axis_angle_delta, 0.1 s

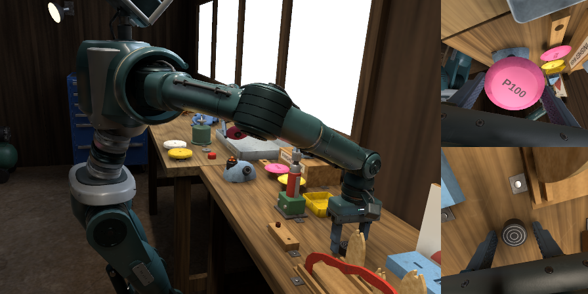R 424 -519 19, -1 -1 -100, -98 22 1, 58. L 475 122 134, -26 -75 -61, 77 -54 34, 89. Base. Camera -176 -1015 466, 43 85 -29, 90 -44 4

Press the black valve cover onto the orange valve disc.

right position: 0.0 0.0 0.0; rotation: -0.25 -0.96 -0.08 0.1
left position: 0.0 0.0 0.0; gripper: 7.9
